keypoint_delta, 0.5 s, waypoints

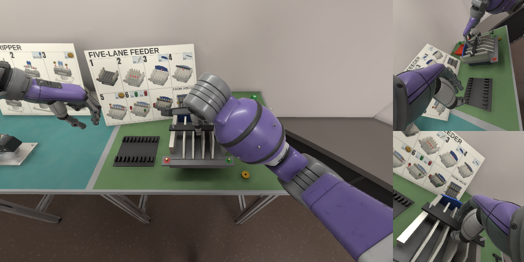R 7 369 330, 0 100 0, 1 0 100, 31, tips 15 24 124, 24 69 125, 6 70 126, -10 41 62. L -306 306 291, 0 100 0, -77 0 -64, 16, tips 15 -32 124, 24 -62 125, 6 -62 125, -10 -41 65. Base. Head 0 50. Camera 503, 0 76 64, 100 0 0

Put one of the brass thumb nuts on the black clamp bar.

R517468498502501500497501500t500500500i500500500m500499500r500500503 L500500500497500497503500503t500500500i500500500m500500500r500500500
